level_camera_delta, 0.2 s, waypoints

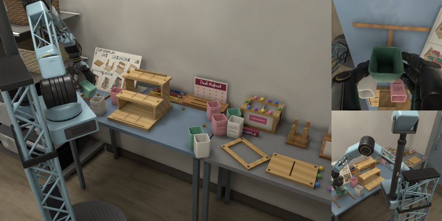R -575 906 1831, 16 98 -8, 51 -1 86, 66, tips 0 -47 176, 30 42 178, 0 42 178, -30 42 178. Base. Camera 1020, -2 52 85, 100 3 0

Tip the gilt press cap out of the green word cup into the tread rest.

R477499486509500516485t500524495i500486498m500487498r500485497 B500500500
